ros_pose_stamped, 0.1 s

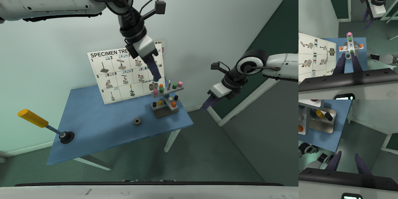R 450 -302 891, 8 4 -100, 44 -90 1, 56. L 499 -30 1055, 16 -39 -91, -92 -39 0, 23. Base. Head 0 50. Camera 147 0 1308, 65 0 -76, 0 -100 0
right_pose: {position: {x: 0.4498, y: -0.3021, z: 0.8912}, orientation: {x: -0.973, y: -0.227, z: -0.044, w: 0.008}}
right_gripper: {position: 0.0557}
left_pose: {position: {x: 0.4991, y: -0.0295, z: 1.0548}, orientation: {x: 0.815, y: -0.539, z: 0.178, w: 0.120}}
left_gripper: {position: 0.0233}
base: {forward: 0.0000, left: 0.0000, turn_left: 0.000}
head: {pan: -0.001, tilt: 0.870}

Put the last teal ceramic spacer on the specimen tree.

right_pose: {position: {x: 0.4498, y: -0.3021, z: 0.8917}, orientation: {x: -0.973, y: -0.227, z: -0.045, w: 0.008}}
left_pose: {position: {x: 0.5023, y: -0.0734, z: 1.0674}, orientation: {x: 0.816, y: -0.535, z: 0.181, w: 0.123}}
left_gripper: {position: 0.0146}
